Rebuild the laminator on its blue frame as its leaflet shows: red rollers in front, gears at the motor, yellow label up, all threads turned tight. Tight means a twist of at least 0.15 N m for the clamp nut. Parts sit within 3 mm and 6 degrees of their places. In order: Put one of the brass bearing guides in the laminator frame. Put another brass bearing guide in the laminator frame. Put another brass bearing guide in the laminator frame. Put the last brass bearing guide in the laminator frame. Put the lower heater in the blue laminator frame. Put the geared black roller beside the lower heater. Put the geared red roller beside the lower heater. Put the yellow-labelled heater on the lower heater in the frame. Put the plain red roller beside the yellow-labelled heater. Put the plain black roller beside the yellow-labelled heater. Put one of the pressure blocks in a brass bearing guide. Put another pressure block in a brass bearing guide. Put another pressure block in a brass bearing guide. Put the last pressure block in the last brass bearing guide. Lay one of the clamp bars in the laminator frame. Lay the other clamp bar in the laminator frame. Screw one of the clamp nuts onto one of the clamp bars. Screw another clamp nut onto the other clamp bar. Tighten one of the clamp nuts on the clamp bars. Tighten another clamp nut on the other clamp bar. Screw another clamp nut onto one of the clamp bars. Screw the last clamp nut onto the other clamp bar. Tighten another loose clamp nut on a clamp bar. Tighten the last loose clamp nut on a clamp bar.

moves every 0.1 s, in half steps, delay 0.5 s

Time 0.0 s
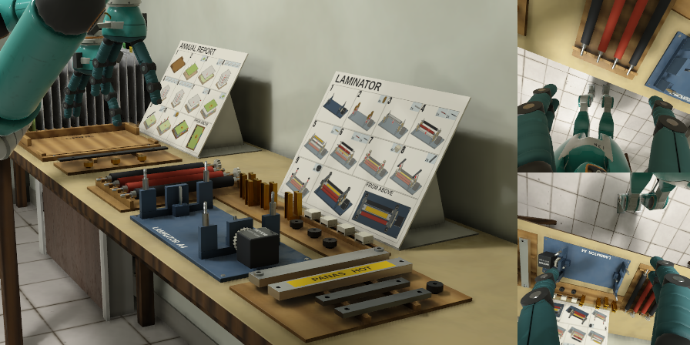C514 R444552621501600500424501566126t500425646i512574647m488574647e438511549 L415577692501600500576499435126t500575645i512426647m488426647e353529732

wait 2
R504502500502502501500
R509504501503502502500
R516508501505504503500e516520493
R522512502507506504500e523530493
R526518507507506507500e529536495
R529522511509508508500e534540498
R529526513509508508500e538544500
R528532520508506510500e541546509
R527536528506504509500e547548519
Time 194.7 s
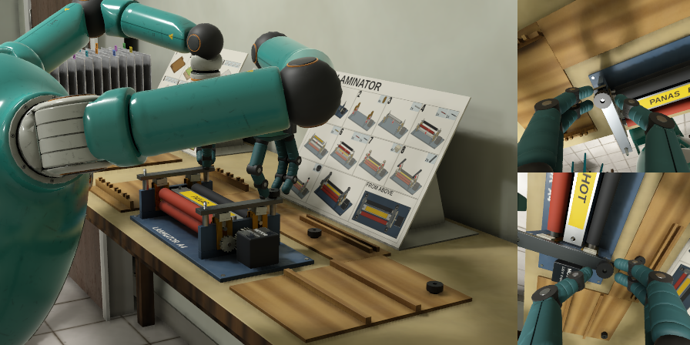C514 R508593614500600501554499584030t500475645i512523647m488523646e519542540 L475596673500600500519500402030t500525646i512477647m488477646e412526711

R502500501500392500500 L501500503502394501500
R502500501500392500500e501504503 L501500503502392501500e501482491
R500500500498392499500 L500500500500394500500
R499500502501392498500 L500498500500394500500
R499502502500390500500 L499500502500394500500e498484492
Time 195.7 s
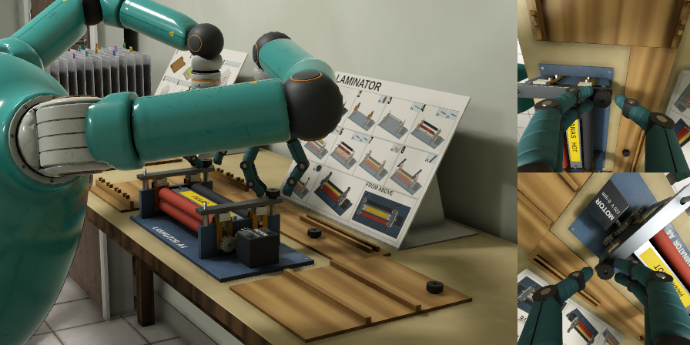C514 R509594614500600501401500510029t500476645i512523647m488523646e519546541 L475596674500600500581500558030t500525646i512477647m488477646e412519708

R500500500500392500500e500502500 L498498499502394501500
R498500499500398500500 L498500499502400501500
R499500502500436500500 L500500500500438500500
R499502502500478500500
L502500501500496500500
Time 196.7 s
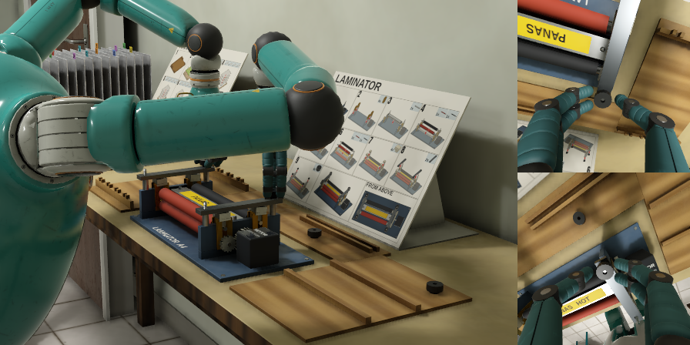C514 R508594615500600500504500400029t500476645i512523647m488523646e520550543 L474596674500600500433500575030t500525646i512477647m488477646e411511703

R500500500500512500500i500495500m500496500 L500500500500512500500t500494500i500505500m500505500
R501500498500518500500t500499500i500495500m500501500 L500500500500518500500t500495500i500505500m500501500
R501500498500536500500t500501500i500499500m500498500 L500500500500536500500t500496498i500503499m500503499
R500500500500558500500t500510496i500495498m500491497 L502500501500558500500t500488495i500510496m500509497
R500500500500582500500t500517493i500490495m500486495 L502500501500580500500t500482491i500515493m500514494
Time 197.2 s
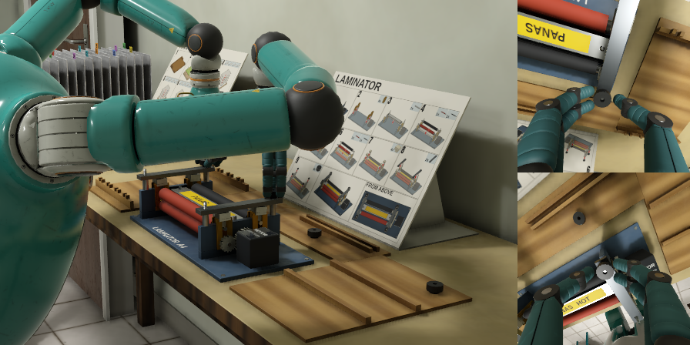C514 R508594615500600500503500400020t500481645i512519647m488518646e520550543 L475596674500600500435500576022t500521646i512481647m488483647e411511704

R503500499500598500500t500513495i500492497m500490496e500488496 L502500501498596499500i500514494m500513495e499514509
R503500499500604500500t500513495i500492497m500490497 L502498501498602499500t500484493
R501498498501606498500m500490496 L502498501500602500500i500513495
R501498498500606500500t500514494i500491496m500489496 L503498499500604500500m500513495
R501500498502604501500t500516493i500490496m500487495e499488494 L500498500500604500500e501512506
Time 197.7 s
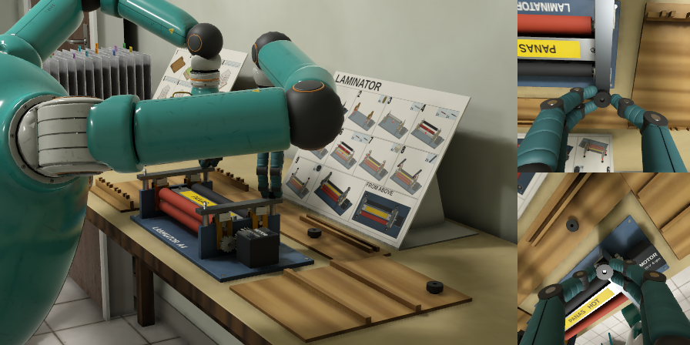C514 R508594615500600500474500403017t500482646i512515646m488517647e520550543 L475596674500600500459500591015t500516645i512483647m488485646e411513705

R501500498500606500500i500489496 L500498500500604500500
R499498497500606500500 L500498500500604500500
R499500497500604500500 L500498500500604500500e500512507
R499500497500604500500 L500498500500602500500
R499498497500606500500 L500498500500602500500
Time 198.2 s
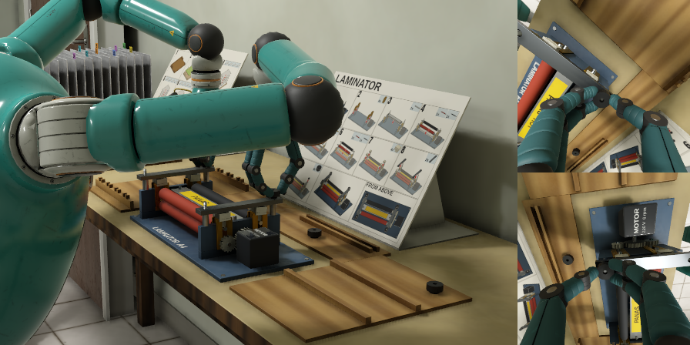C514 R509594614500600500406500465013t500484645i512515646m488515646e520548542 L475596674500600499549501587013t500515645i512484646m488486646e411518708

R500500500500606500500e498488496 L499498502500604500500e499512506
R500500500500606500500t500514494i500489496 L499498502500604500500
R500498500500606500500 L499498502500604500500
R500500500500606500500 L499498502498604499500i500512496e497508505
R500500500500606500500 L499498502498604499500m500512496
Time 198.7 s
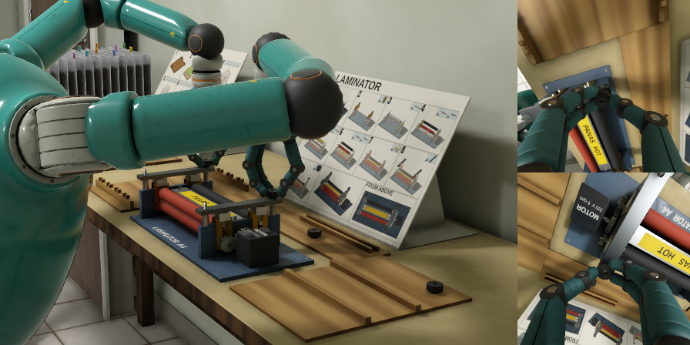C514 R509594614500600500419500559013t500485645i512515646m488515646e519545541 L475596674500600500600500509013t500515645i512484646m488486646e412521709

R500500500500606500500e499486497 L499498502500604500500
R500500500500604500500 L501498503500602500500
R500500500500604500500 L501500503500602500500t500485494i500511496m500511496
R502500501500606500500 L501500503500604500500t500486494i500510496e500512504
R502500501500606500500e497484498 L501498503498604499500m500510496
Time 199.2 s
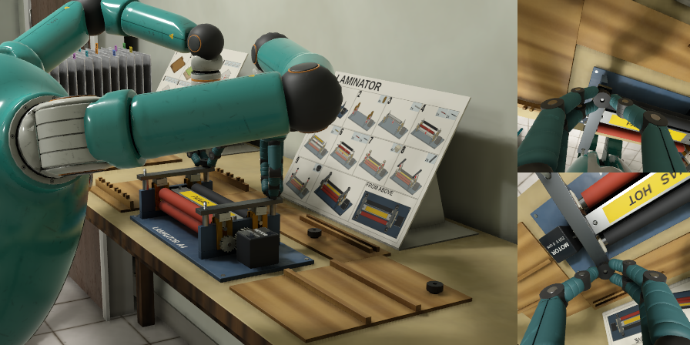C514 R508594614500600500505500600013t500485645i512515646m488515646e519543541 L475596673500600499563500422013t500516645i512485646m488486646e412525711

R502500501500606500500 L501498503498604499500t500486494m500509496
R503500499500606500500 L501500503500604500500i500509497e501508503
R503500499500606500500i500490496m500489496 L502500501500604500500
R503500499500606500500 L502498501500604500500t500487495m500508497
R503500499500606500500 L501500503498604499500e498508503
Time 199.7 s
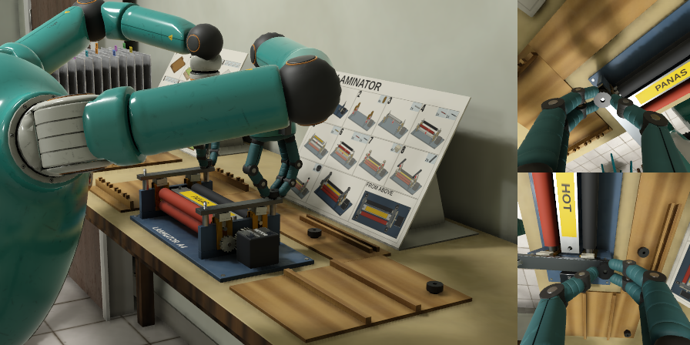C514 R508594614500600500591500542013t500484645i512515646m488515646e518539541 L474596673500600500462500407013t500516645i512485646m488487646e412529713

R503500499500606500500 L501500503500604500500
R503500499500598500500e497486498 L502498501500596500500
R503500499500562500500 L502500501500560500500
hold
hold
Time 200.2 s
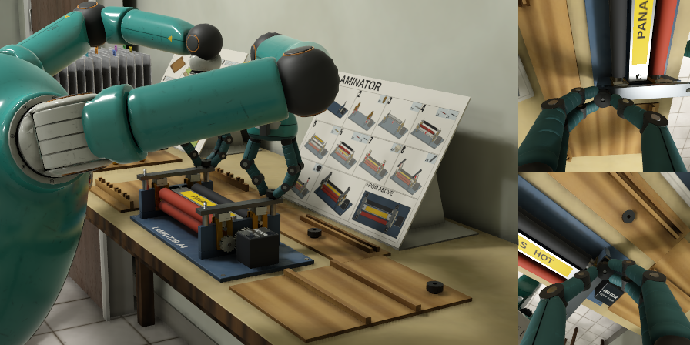C514 R508594615500600500590500456013t500484645i512514646m488514646e518537541 L474596674500600500405500470013t500516645i512485646m488487646e412532713

L500500500500500500500
hold
Rt500511496i500493498m500492497 Lt500490496i500507497m500506497
R501500498500496500500t500504499i500498499m500497499 L500498500500496500500t500497499i500502499m500502499
R501500498500490500500t500499500i500501500m500501500 L500498500500490500500t500501500i500499500m500499500
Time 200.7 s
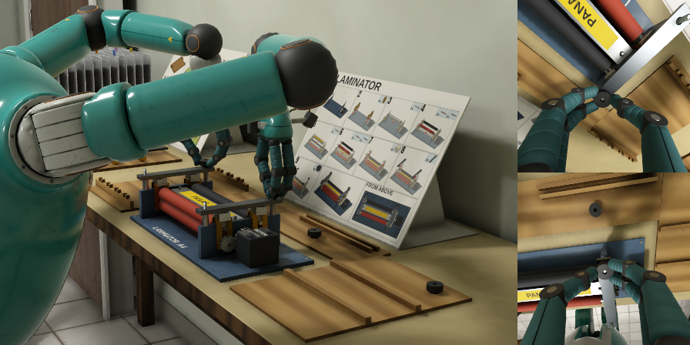C514 R508594615500600501542500409013t500484645i512514646m488514646e517535541 L474596674500600500406500535013t500516645i512485646m488486646e412533714

R501500498500478500500t500498500i500502500m500502500 L502500501500478500500t500502500i500498500m500498500
R501500498498462499500t500497500i500503500m500503500 L500500500500462500500t500503500i500497500m500497500
R501500498498432499500t500497500i500504500m500504500 L501500498500434500500t500504500i500496500m500496500
R498500499500406500500t500496499i500506500m500506500 L501500498500408500500t500506500i500495500m500494500e500488496
R498500499500396500500t500496499e501504498 L501500498500396500500
R498500499500392500500t500497500i500504501 L499498497500394500500t500502500m500496500
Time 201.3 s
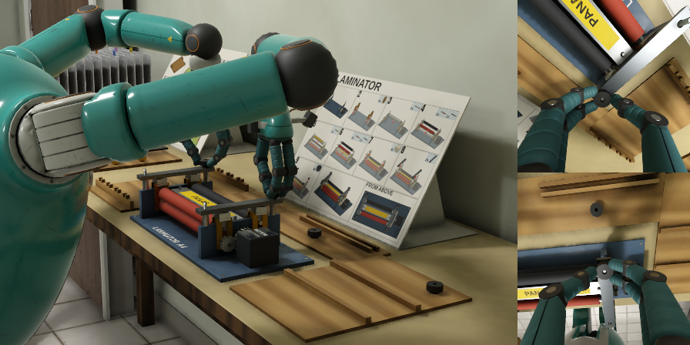C514 R508594615500600501547501412016t500482646i512515646m488515646e517535541 L474596674500600500404500530016t500518645i512483647m488485646e412533714

R500500500500392500500t500499500 L499500497500394500500i500499500
R500502500500392500500 L501502498502394501500e501486494
R500500500500392500500 L503500499502394501500
R499500497500392500500e501506503 L503498499500392500500
R501498498500392500500 L500500500500392500500
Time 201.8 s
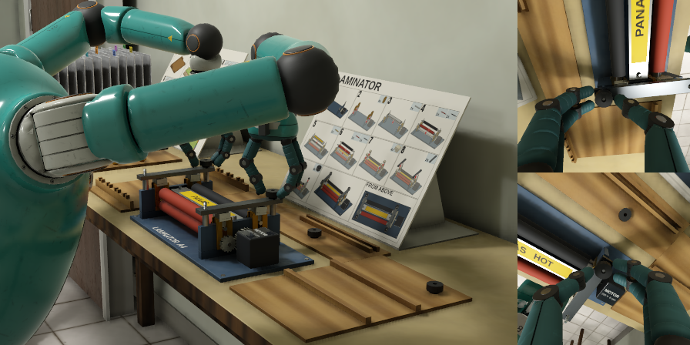C514 R508594614500600500598500478029t500476645i512522646m488522646e518537540 L474596674500600499415500448029t500524646i512477647m488478646e412530713

R500498500500392500500 L500500500500394500500
R500500500500392500500 L502500501500394500500e499486494
R503500499498392499500 L502500501500394500500
R503500499498392499500e502508501 L502500501502394501500
R502500501500394500500 L500500500502392501500
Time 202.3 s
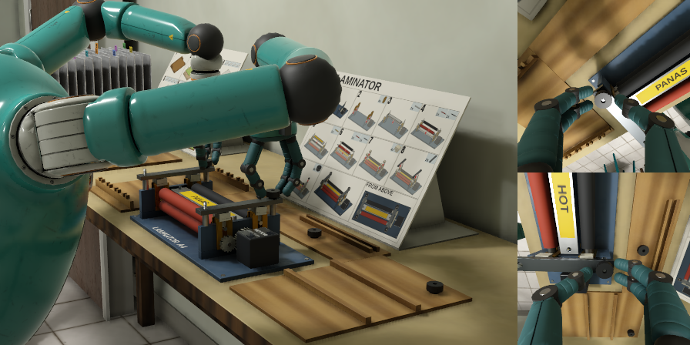C514 R508594614500600501570499571030t500476645i512523647m488523646e518541540 L475596673500600500499500400030t500524646i512477647m488477646e412527712

R502500501500394500500 L502500501500392500500e500484493
R500500500500392500500 L502500501500394500500
R502500501500392500500e501506503 L501500503500394500500
R502500501500392500500 L499500502502394501500
R501500503500392500500 L499498502502392501500
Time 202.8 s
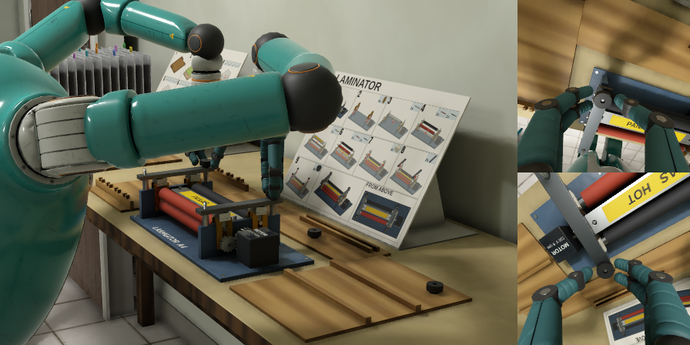C514 R509594614500600500477500597030t500476645i512523647m488523646e519544541 L475596674500600500584500445030t500524646i512477647m488477646e412524710

R499502502500392500500e501506503 L499500502500392500500e498484492
R499500502501392498500 L499500502501394498500
R499498502501392498500 L500500500502394501500
R499500502498392499500 L498500499500394500500
R499500502498394499500e500504504 L499500502500394500500e497480489
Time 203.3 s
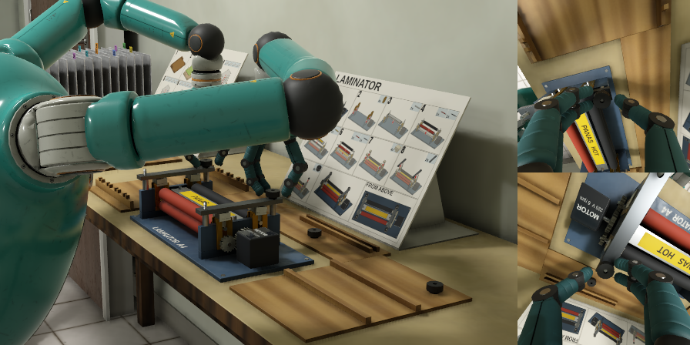C514 R509594614500600500409500541030t500476645i512523647m488523646e519546541 L475596674500600500595500531030t500524646i512477647m488477646e412521709

R500500500500394500500 L499500502500394500500
R500500500500392500500 L498500499500394500500
R500500500500392500500 L498500499502394501500
R499500502500400500500e500500500 L498500499502402501500
R497500501500438500500 L498500499500438500500
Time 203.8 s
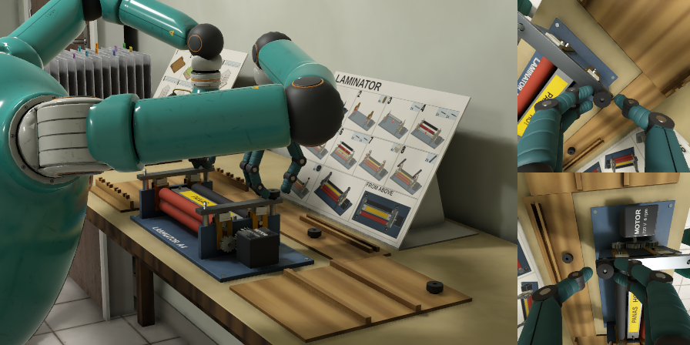C514 R509594615500600500417500445030t500476645i512523647m488523646e520548542 L475596674500600499525500597030t500524646i512477647m488477646e411517707

R498500499500478500500 L500500500500478500500
R500500500 L500500500500496500500
hold
hold
R500500500501504498500t500503500i500495500m500496500 L500500500500504500500t500496500i500504500m500503500
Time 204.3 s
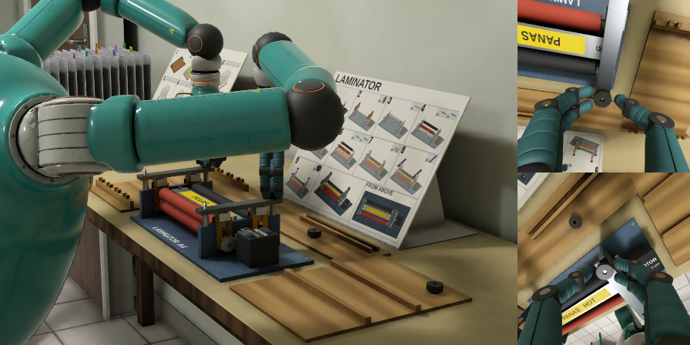C514 R508594615500600500499500400030t500476645i512523647m488523646e520549542 L475596674500600500435500576030t500524646i512477647m488477646e411512704

R500500500501506498500t500510500 L500500500500508500500t500495500i500505500m500510500
R502500501500510500500i500495500m500495500 L500500500500512500500t500495500i500505500
R502500501499518502500t500504500i500495500m500495500 L500500500500518500500t500495500i500505500m500505500
R501500498500538500500t500498500i500495500m500495500 L501500503500536500500t500495500i500505500m500501500
R501500498500558500500t500505498i500497499m500497499 L501500503500558500500t500497499i500503499m500503499e498506503
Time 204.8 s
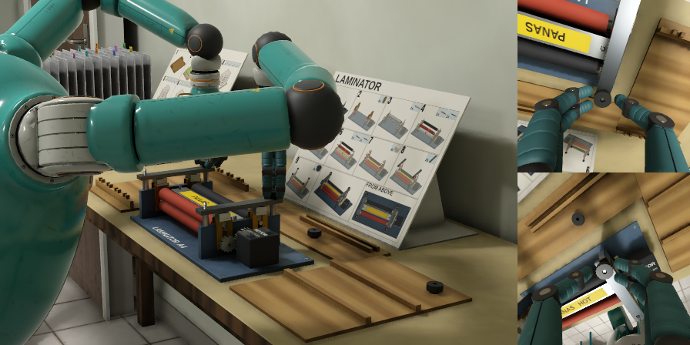C514 R508594615500600500499500400029t500476645i512522647m488522646e520549542 L475596674500600500434500575028t500523646i512477647m488477646e411512704

R502500501500580500500t500514494i500492496m500491496 L500500500500580500500t500491496i500508497m500508497
R502500501500596500500t500516494i500491496m500490496 L500500500500596500500t500488494i500512495m500512496
R501500498500604500500t500513495m500490496e499488494 L500500500499602502500t500489495i500510496m500510496
R501500498500606500500m500489496 L500500500500604500500t500489495i500511496m500511496
R501500498500606500500t500513495i500490496m500488496 L500498500498604499500t500488495i500512496m500512496e500512507
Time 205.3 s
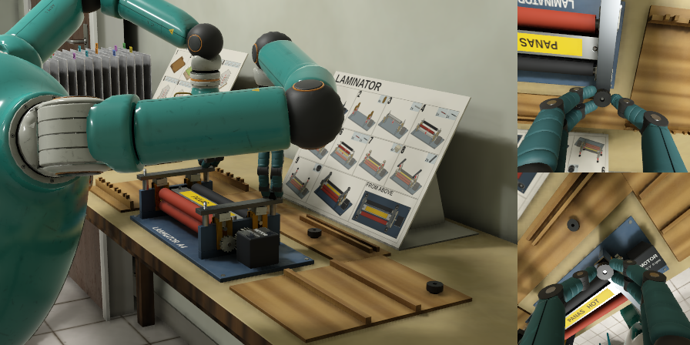C514 R509593615500600500477500403018t500481646i512515647m488518647e520549542 L475596674500600500452500588017t500517646i512482647m488484647e411513705

R500498500500604500500t500514494i500489496m500487495 L500498500500604500500t500486494i500513495m500513495
R500498500500604500500t500515494i500488496m500486495 L500498500500604500500t500485493
R500500500500606500500t500516493i500487495m500485494e498488499 L500498500500604500500
R500500500502606501500 L501500503500604500500t500485494
R500500500503604499500 L501498503500604500500i500512496e500510504
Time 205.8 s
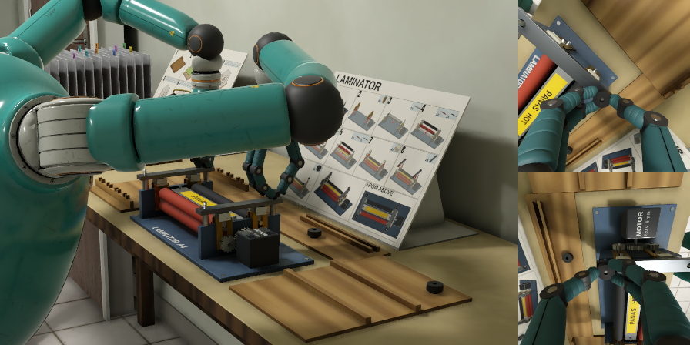C514 R509594614500600500405500468013t500485644i512515646m488517646e519547542 L475596674500600499549500587013t500516645i512484646m488486646e411518707

R499500502500604500500t500515494m500486495 L499498502500602500500
R501498503500606500500e498486499 L501498503500602500500
R501500503500606500500 L501498503500604500500
R502500501500604500500 L501498503500604500500t500486494i500511496m500511496e499510506
R502500501500604500500i500489496m500488496 L501500503498604499500i500510496
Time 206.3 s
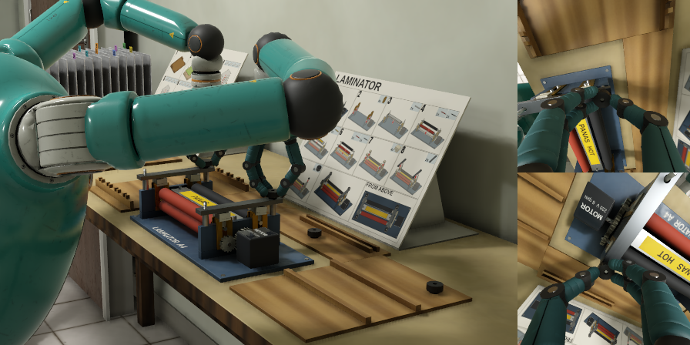C514 R509594614500600501421500561013t500486644i512515646m488517646e519545541 L475596673500600500600500508013t500516645i512484646m488486646e412522709

R503500502500606500500t500515494 L501500503498604499500t500487494
R503500502500606500500t500514494m500489496 L501498503500604500500t500487495e500510504
R503500502501606498500 L502498501500604500500
R504500500501606498500e496484495 L502498501500604500500
R504500500500606500500i500491496 L502500501498602499500
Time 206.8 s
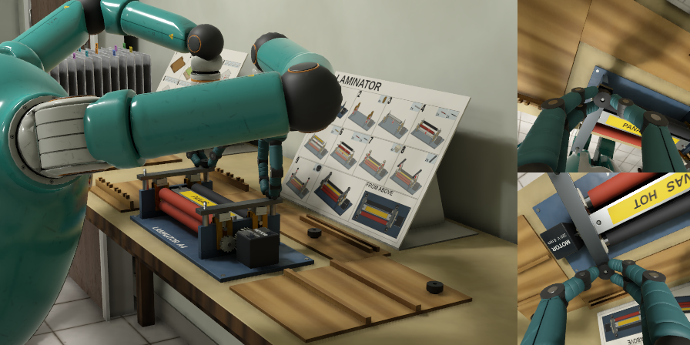C514 R508594614500600500497500600013t500485645i512514646m488516646e519543541 L475596673500600500570500429013t500516645i512485646m488487646e412525711

R504500500500606500500t500514494m500490496 L502500501498604499500e498508503
R504500500500606500500 L502498501500604500500i500509497m500509497
R506500499501606498500e497486498 L502498501501604498500
R506500499501602498500 L502500501498600499500
R506500499500578500500 L502500501498576499500t500487495
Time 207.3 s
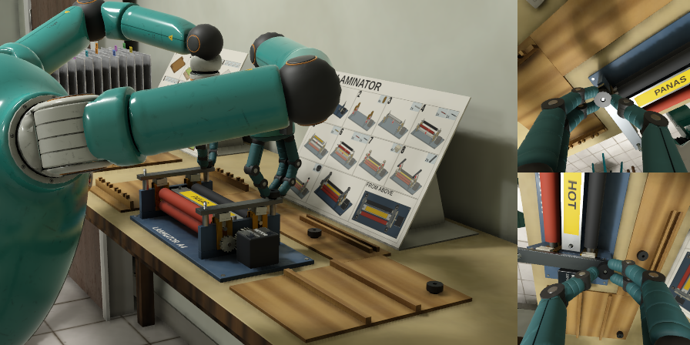C514 R508594614500600500587500550013t500485645i512514646m488516646e518540541 L474596673500600500471499404013t500517645i512485646m488487646e412529712

R501500498500472500500 L501500498502472501500
Rt500515493i500495498m500487495 L501500498502444501500
hold
hold
hold
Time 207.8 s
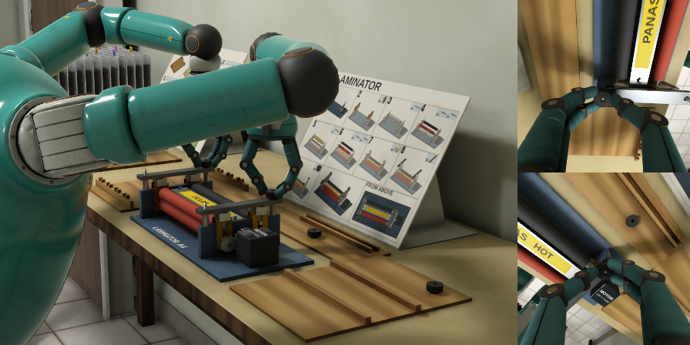C514 R508594615500600501593500464013t500484645i512511645m488517646e518538541 L474596674500600499408500462013t500517645i512485646m488488646e412532714

Rt500516493i500491497m500487495 L500500500500522500500i500507497e499492497
Rt500517493m500486495 L500500500500546500500t500488495m500508496
L500500500500564500500
L500500500500574500500t500492497i500505498m500505498
L500500500500580500500t500490496i500507497m500506498
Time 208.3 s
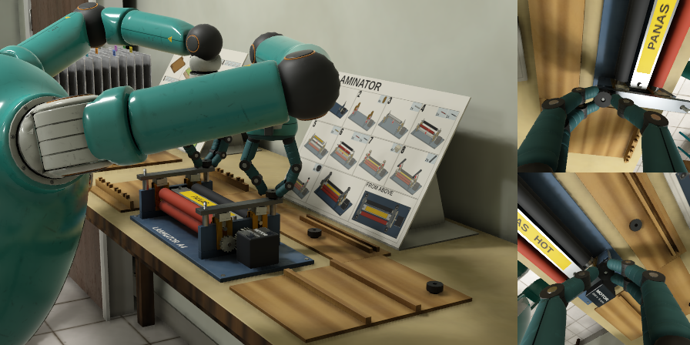C514 R508594615500600501599500487013t500484645i512513645m488517646e518539541 L474596674500600500419500441013t500517645i512485646m488487646e412532713

L501500498498578499500t500487495i500511496m500506498
L500500496499560502500t500487494i500514495m500506497e499502502
L500500493499540502500t500487495i500515495m500503499
Rt500516493i500493497m500487495 L500500493500530500500i500517494
L500498493500528500500
